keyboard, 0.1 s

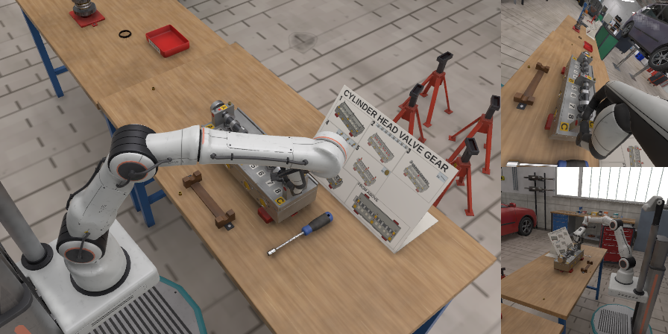R 105 1021 814, 0 100 0, -28 0 96, 0, tips 24 54 154, 26 79 156, 9 62 95, -14 58 84, -30 58 76. Base. Camera 1178, 0 76 65, 100 0 0

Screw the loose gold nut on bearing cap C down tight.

> f1 e2 middle 0 0 -2 ring -1 1 -2 little 0 1 -2
